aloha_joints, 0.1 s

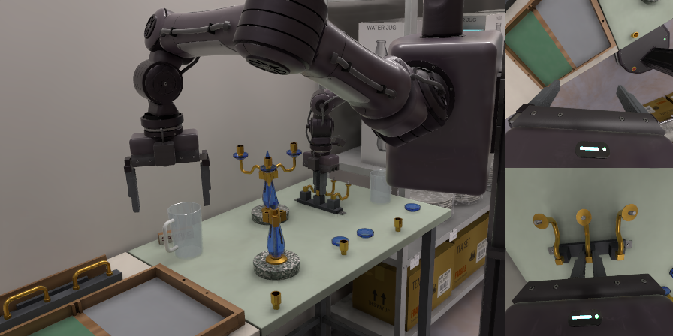R joints 95 69 -122 88 -60 5 39, 453 -434 55, 2 5 -100, -94 35 0, 12. L joints 150 58 -143 106 -84 27 -111, 440 358 318, 0 0 -100, -84 -55 0, 110. Torso joints 710. Base. Camera -75 1038 638, 44 -85 -30, -89 -44 -6
[2.624, 1.006, -2.497, 1.856, -1.472, 0.476, -1.936, 1.00, 1.660, 1.210, -2.133, 1.539, -1.052, 0.083, 0.688, 0.11, 0.710, 0.000, 0.000, 0.000]

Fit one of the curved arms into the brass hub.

[2.624, 1.007, -2.497, 1.856, -1.472, 0.476, -1.936, 1.00, 1.664, 1.212, -2.131, 1.542, -1.059, 0.083, 0.689, 0.02, 0.710, 0.000, 0.000, 0.000]
